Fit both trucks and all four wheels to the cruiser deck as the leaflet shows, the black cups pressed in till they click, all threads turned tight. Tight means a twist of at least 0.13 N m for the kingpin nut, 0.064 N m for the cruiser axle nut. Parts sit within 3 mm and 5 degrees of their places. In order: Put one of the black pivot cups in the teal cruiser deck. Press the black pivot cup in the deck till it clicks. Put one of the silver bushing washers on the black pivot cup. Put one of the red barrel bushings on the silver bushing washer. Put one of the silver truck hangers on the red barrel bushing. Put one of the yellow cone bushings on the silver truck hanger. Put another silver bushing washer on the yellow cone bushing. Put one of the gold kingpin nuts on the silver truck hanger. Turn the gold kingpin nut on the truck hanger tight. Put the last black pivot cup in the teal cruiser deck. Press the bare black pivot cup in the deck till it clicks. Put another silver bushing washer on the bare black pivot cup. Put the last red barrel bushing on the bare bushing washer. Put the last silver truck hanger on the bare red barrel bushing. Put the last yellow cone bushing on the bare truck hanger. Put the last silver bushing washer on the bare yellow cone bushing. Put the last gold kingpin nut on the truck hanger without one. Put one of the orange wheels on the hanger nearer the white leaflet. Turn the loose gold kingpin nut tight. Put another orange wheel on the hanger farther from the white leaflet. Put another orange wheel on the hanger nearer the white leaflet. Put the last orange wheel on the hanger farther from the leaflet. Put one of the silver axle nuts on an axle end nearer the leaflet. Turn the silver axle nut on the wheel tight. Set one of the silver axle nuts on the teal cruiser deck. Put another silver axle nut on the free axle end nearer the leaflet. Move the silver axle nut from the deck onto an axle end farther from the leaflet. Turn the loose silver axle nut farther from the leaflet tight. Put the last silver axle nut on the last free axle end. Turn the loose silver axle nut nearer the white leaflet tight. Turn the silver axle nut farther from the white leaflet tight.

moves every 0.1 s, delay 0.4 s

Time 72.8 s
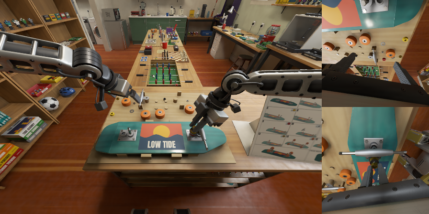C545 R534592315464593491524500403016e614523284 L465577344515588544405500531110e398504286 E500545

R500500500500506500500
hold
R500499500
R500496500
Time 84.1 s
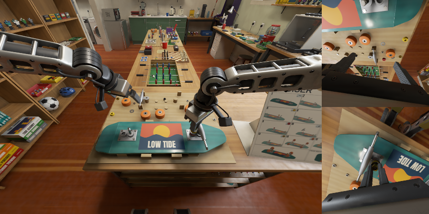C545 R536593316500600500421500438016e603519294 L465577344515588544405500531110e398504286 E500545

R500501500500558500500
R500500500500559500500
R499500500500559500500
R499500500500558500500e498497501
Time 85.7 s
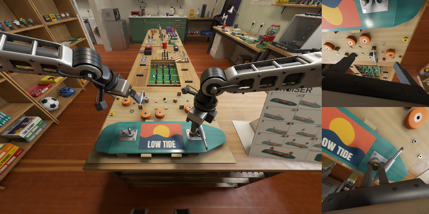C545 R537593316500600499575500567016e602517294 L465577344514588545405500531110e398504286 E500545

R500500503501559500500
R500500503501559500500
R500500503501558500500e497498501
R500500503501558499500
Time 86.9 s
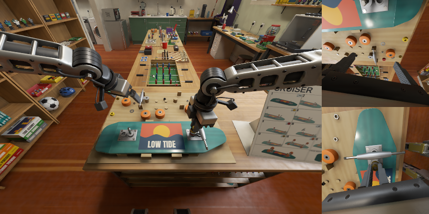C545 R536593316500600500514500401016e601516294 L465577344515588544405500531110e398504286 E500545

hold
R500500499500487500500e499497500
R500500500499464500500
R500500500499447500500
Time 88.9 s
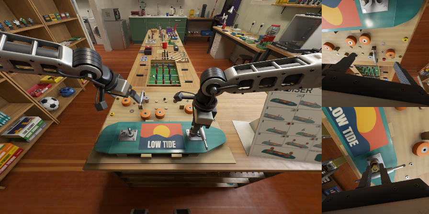C545 R536593316500600500504500600023e602518294 L465577344515588544405500531110e398504286 E500545

R500500500500441499500e499500501
R500500500500441499500
R500500500500442500500
R500501500499442500500e500501500
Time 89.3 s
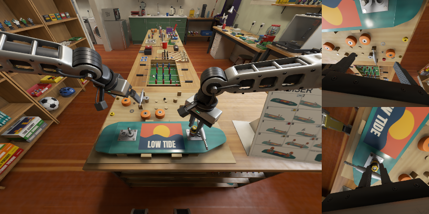C545 R536593316500600500426500567023e602518294 L465577344515588544405500531110e398504286 E500545

R500500500500442500500
R500499500500455500477
R500500500500478500500
hold
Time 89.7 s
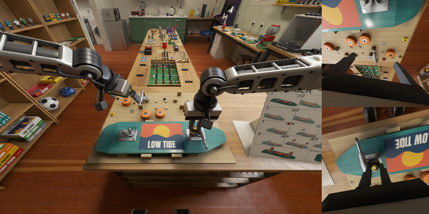C545 R536593316500600500401500486023e602519294 L465577344515588544405500531110e398504286 E500545

hold
R500500500500513500500
R500500500500536500500e500497500
R500500500500552500500
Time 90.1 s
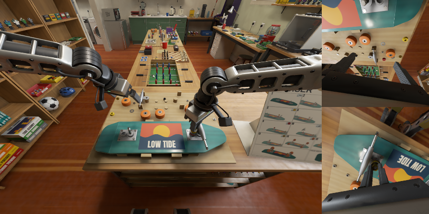C545 R536593316500600500421500439016e603519294 L465576344515588544405500531110e398503286 E500545

R500500500500557500500
R500500500500558500500e499498500
R499500500500559500500
R499500500500559500500
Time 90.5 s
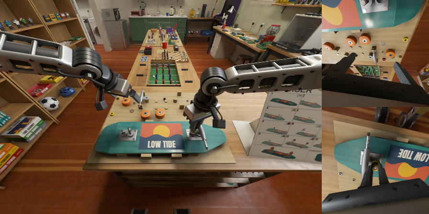C545 R536593316500600500402500480016e602519294 L465577344514588544405500531110e398504286 E500545

R499500500500558500500e498498501
R499500500500558500500
R499500501500558500500
R499500501500559501500e499498500
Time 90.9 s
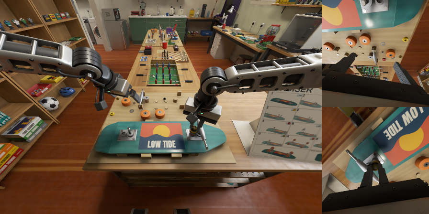C545 R536593316500600500415500553016e602518294 L465577344514588544405500531110e398504286 E500545

R498500501501559501500
R498500501501558500500
R498500502501558500500
R498500502501559500500e500497500
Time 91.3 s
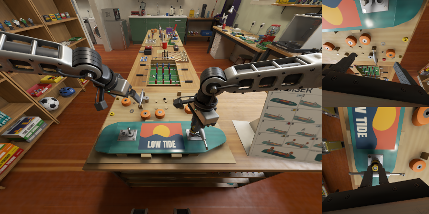C545 R537593316501600500486501599016e602518294 L465577344514588544405500531110e398504286 E500545

R499500502501559500500
R499500502501558500500
R499500502501558500500e500498500
R499500503501558500500
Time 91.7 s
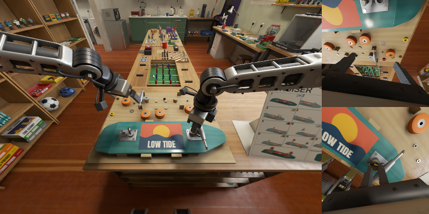C545 R536593316501600499567500574016e602518294 L464577344514588544405500531110e398504286 E500545

R499500503501558500500e499495500
R500500503501559500500
R500500502501559500500
R500500502501559500500
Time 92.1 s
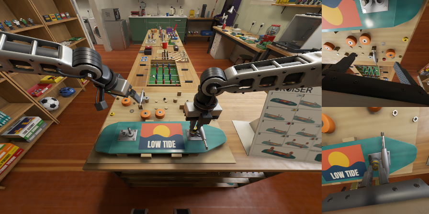C545 R536593315500600499600500496016e602517294 L465577344514588545405500531110e398504286 E500545

R500500502500558499500e498496501
R500500502500545499500
R501500502501522500500
R501500502501506500500
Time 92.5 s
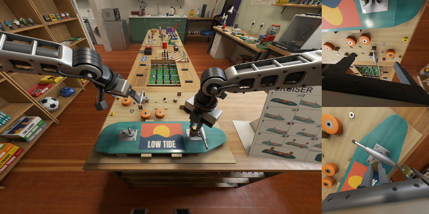C545 R536593316500600500561500421016e602516294 L465577344515588544405500531110e398504286 E500545

hold
hold
R501500502500500499510
R501500502500500500507
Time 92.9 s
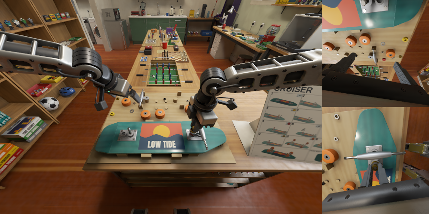C545 R536593316500600500513500401016e601515294 L465577344515588544405500531110e398504286 E500545

R500500501
hold
R500500499501486499500
R500500500500463499500
R500500500500447500500e500501500
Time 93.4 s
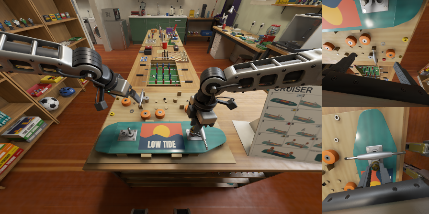C545 R536593316500600500513500401023e601515294 L465577344515588544405500531110e398504286 E500545

R500500500500443500500
R500500500500442500500
R500500500500442500500e500501500
R500500500500442500500
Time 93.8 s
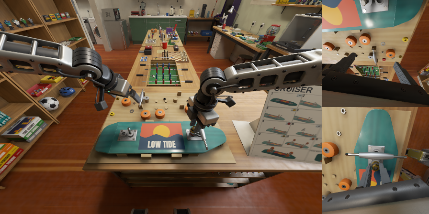C545 R536593316500600500538500407023e601516294 L465577344515588544405500531110e398504286 E500545

R500500500500441500500
R500500500500441500500
R500500500500442500500e500500500
R500499500500442500500
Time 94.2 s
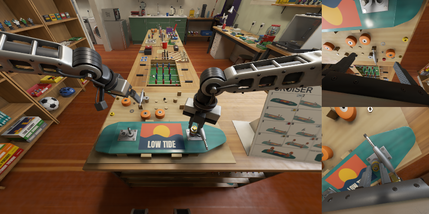C545 R536593316500600500595500468023e601516294 L465577344514588544405500531110e398504286 E500545

R500499500500442500500
R500500500500442500500
R500500500500441500500e500500500
R501500500500441500500
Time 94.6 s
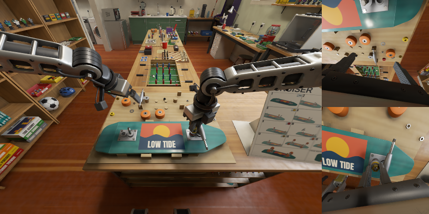C545 R536593316500600500579500561023e602517294 L465577344514588544405500531110e398504286 E500545

R500500500500442500500
R500500500500442500500e500501500
R500500500500442500500
R500500500500442500500
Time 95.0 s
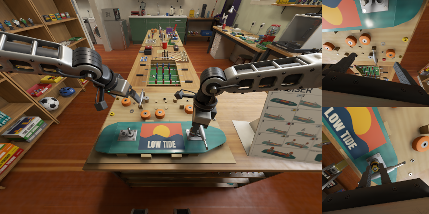C545 R536593316500600500515500599023e602518294 L465577344514588544405500531110e398504286 E500545

R500500500500442500500e500500500
R500500500500441500500
R500500500500441500500
R500501500500442499500
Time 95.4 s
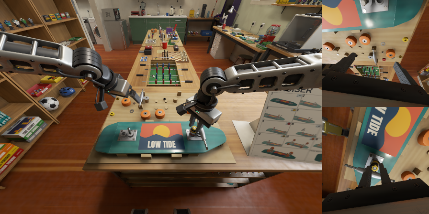C545 R536593316500600500426500567023e602519294 L465577344515588544405500531110e398504286 E500545

R500500500500442500500e500500500
R500500500500455500477
R500500500500478500500
hold
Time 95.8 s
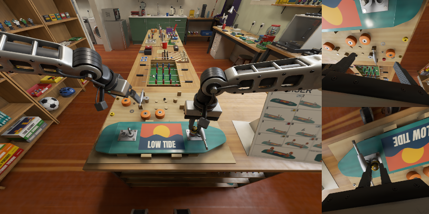C545 R536593316500600500400500497023e603519294 L465577344515588544405500531110e398504286 E500545

hold
R500500501500513500500
R500500501500536500500
R500500500500553500500e499497500
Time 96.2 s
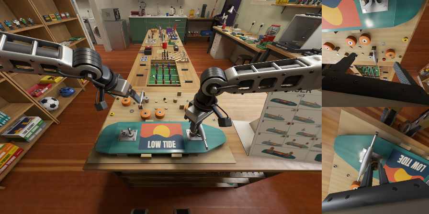C545 R536593316500600500421500439016e603519294 L465577344515588544405500531110e398504286 E500545

R500500500500558500500
R500500500500558500500
R499500500500558500500
R499500500500558500500e498498501
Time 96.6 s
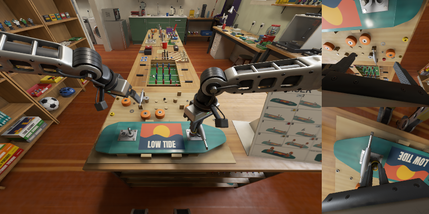C545 R536593316500600500405500470016e602519294 L465577344514588544405500531110e398504286 E500545

R499500500500558500500
R499500500500558500500e497497501
R499500501500559500500
R499500501500559500500
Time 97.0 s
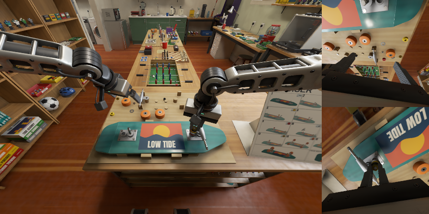C545 R536593316500600500410500544016e602519294 L465577344514588544405500531110e398504286 E500545

R498500501500558500500e498497501
R498500501501558500500
R498500502501558500500
R498500502501559501500
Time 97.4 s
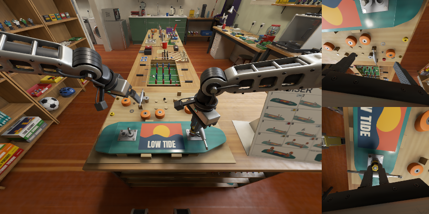C545 R537593316500600500476500597016e602518294 L465577344514588544405500531110e398504286 E500545

R499500502501559501500e498497500
R499500502501558500500
R499500502501558500500
R499500502501559500500
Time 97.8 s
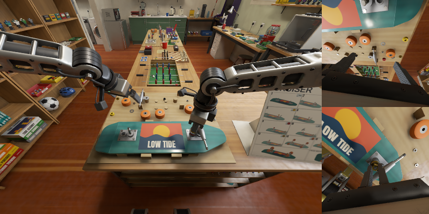C545 R537593316501600499558500581016e602517294 L465577344514588545405500531110e398504286 E500545

R499500502501559500500e500498500
R500500502501558500500
R500500502501558500500e498495500
R500500502501558500500
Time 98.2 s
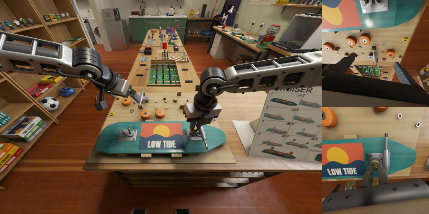C545 R536593316500600499600500507016e602517294 L465577344514588544405500531110e398504286 E500545

R500500502501559500500
R500500502501546500500
R500500502501522500500
hold
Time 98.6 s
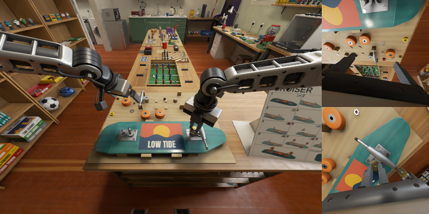C545 R536594316500600499561500421016e601516294 L465577344515588544405500531110e398504286 E500545

hold
R500500502501500499510
R500500502501500499507
hold
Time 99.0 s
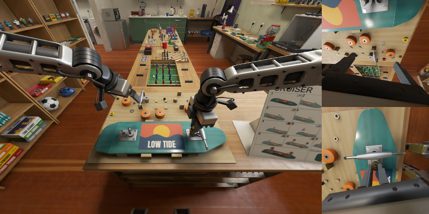C545 R536594316500600500514500401016e601516294 L465577344514588544405500531110e398504286 E500545

R501500499
R501500499500496500500
R500500500500476500500
R500500500499454500500e500499500
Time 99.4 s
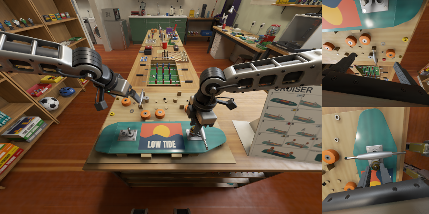C545 R536593316500600500513500401023e601516294 L465577344514588544405500531110e398504286 E500545

R500500500499443500500
R500499500500442500500
R500500500500442500500
R500500500500441500500e500500500
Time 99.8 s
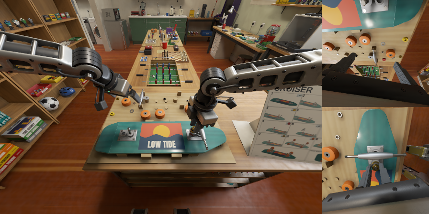C545 R536593316500600500528500404023e601516294 L465577344514588544405500531110e398504286 E500545

R500500500500441500500
R500500500500442500500
R500500500500442500500
R500500500500442500500e500500500
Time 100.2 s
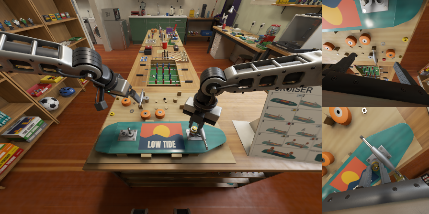C545 R536593316500600500591500458023e601517294 L465577344514588544405500531110e398504286 E500545

R500499500500442500500
R500499500500441500500
R500500500500441500500
R500500500500442500500e499499500
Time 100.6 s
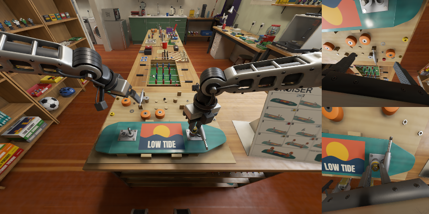C545 R536594316500600500585500552023e602517294 L465577344514588544405500531110e398504286 E500545

R500500500500442500500
R500500500500442500500
R500500500500442500500
R500500500500442500500e500500500
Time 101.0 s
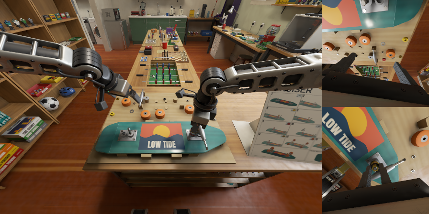C545 R536593316500600500525500597023e602518294 L465577344514588544405500531110e398504286 E500545

R500500500500441500500
R500500500500441499500
R500501500500442499500
R500500500500442500500e499499500
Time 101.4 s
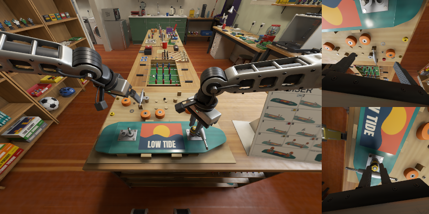C545 R536593316500600500434500575023e602518294 L465577344514588544405500531110e398503286 E500545

R500500500499442500500
R500499500500446500477
R500500500500466500500
R500500500500487500500
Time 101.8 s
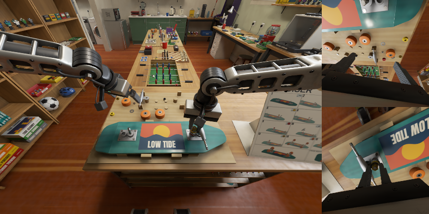C545 R536593316500600500400500508023e602519294 L465577344514588544405500531110e398504286 E500545

hold
R500500500500504500500
R500500500500523500500
R500500500500543500500e500498500
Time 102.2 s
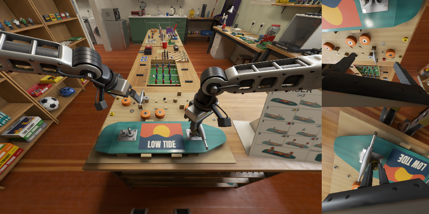C545 R536593316500600500421500439016e602519294 L465577344515588544405500531110e398503286 E500545

R500500500500552500500
R500500500500553500500
R500500500500554500500e499497500
R499500500500554500500
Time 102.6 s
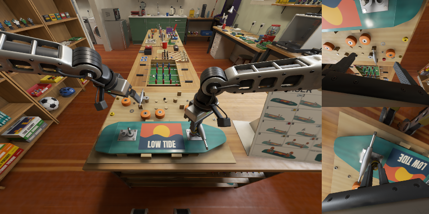C545 R536593316500600500413500450016e602520294 L465577344514588544405500531110e398503286 E500545

R499500500500554500500
R499500500500554500500
R499500500500554500500e500497500
R499500501501554500500
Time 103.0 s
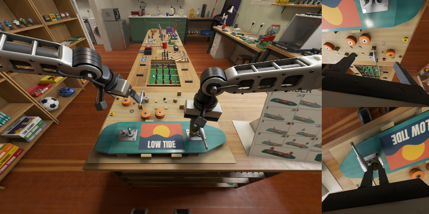C545 R536593316500600500404500527016e602519294 L464577344514588544405500531110e398504286 E500545

R498500501501554500500
R498500501500554501500
R498500501501554501500e499497500
R498500501501554500500
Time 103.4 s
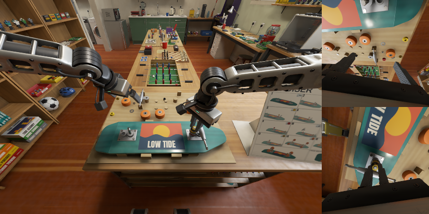C545 R537593316500600500453500588016e602518294 L465577344514588544405500531110e398504286 E500545

R498500502501553500500
R499500502501554501500
R499500502501554501500e498497500
R499500502501550500500
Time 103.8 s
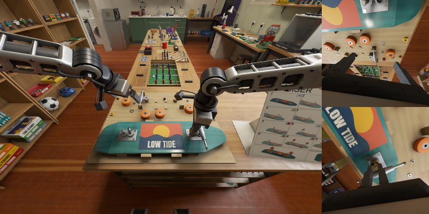C545 R536593316501600500540500591016e602517294 L464577344514588544405500531110e398504286 E500545

R499500503501532500500
hold
hold
hold
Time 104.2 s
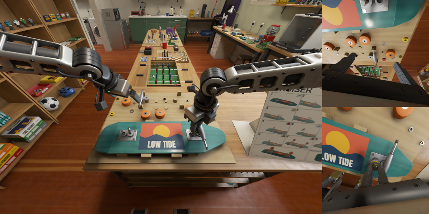C545 R536593316500600499590500544016e602517294 L465577344514588544405500531110e398504286 E500545

R499500503501524500500
R499500503501544500500
R500500503501533500500
R500500503501513500500
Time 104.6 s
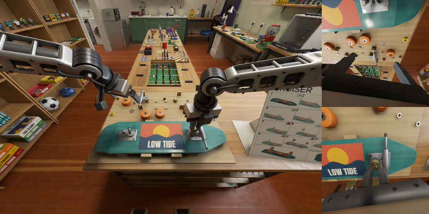C545 R536593316500600499599500517016e602517294 L465577344514588544405500531110e398504286 E500545

hold
hold
R500500503501523500500e499497500
R500500503501544500500
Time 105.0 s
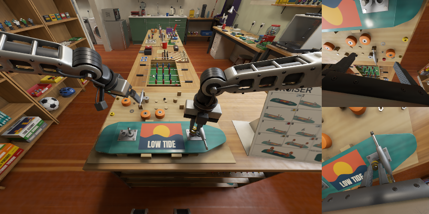C545 R536593316500600499597500476016e602517294 L465577344514588545405500531110e398504286 E500545

R500500503501533500500
R500500502501512500500
hold
hold
